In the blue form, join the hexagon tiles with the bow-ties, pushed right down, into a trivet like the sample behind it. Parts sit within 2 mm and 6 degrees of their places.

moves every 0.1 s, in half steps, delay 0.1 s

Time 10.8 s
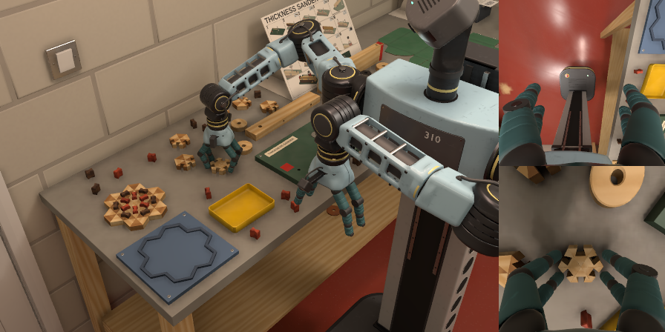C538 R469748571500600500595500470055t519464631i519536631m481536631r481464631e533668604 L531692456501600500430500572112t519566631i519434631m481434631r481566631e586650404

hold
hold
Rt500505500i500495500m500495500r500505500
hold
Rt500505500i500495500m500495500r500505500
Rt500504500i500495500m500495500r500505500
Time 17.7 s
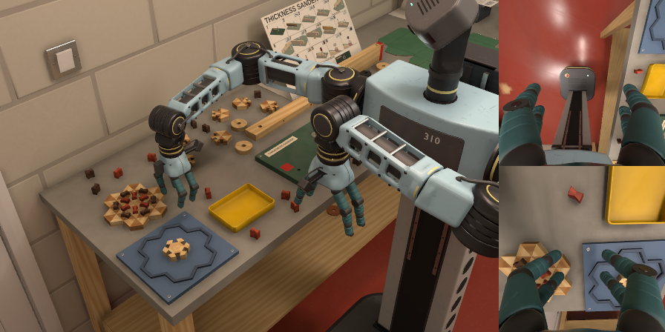C538 R444733523500600499567500425055t519464631i519536631m481536631r481464631e493671579 L531692456501600500430500572112t519566631i519434631m481434631r481566631e586651404

R520498638502504499500
R526498637500506500500e577496566
R529498634500506500500e578498559
R534498634500506500500e578498550
R535498633502506499500e579496544
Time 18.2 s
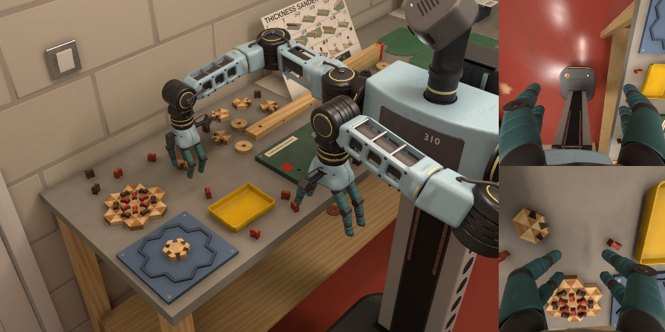C538 R449733556500600499563499423055t519464631i519536631m481536631r481464631e514669597 L531691456501600500430500572112t519566631i519434631m481434631r481566631e586651404

R540500633502506499500e578498538
R543500631502506499500
R547498629502506499500
R551500629502506499500
R554502625503506501500e572494517
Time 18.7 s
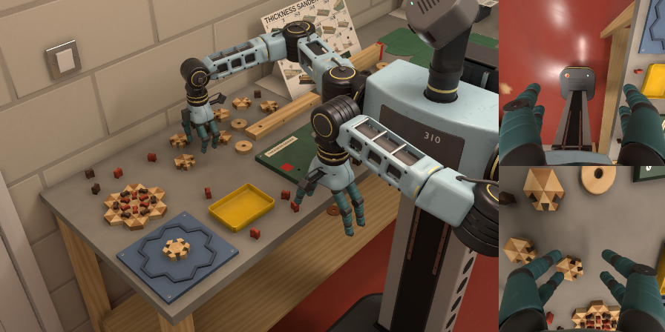C538 R457733582500600499560499420055t519464631i519536631m481536631r481464631e528668603 L531692456501600500430500572112t519566631i519434631m481434631r481566631e586650404

R555508618e570502513
R550514605500504500500
R543524582500504500500
R530532559
R519532533
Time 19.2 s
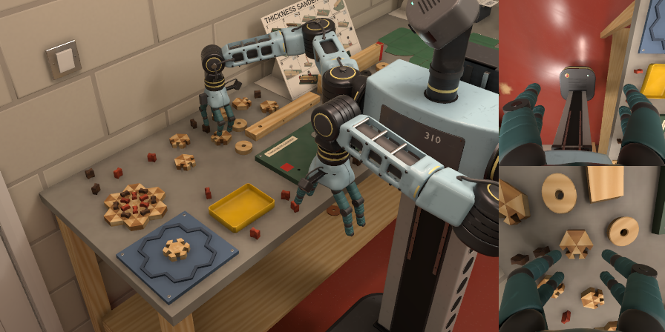C538 R467736604500600499558499418055t519464631i519536631m481536631r481464631e542668606 L531692456501600500430500572112t519566631i519434631m481434631r481566631e586650404

R510524515
R505514504
hold
hold
hold
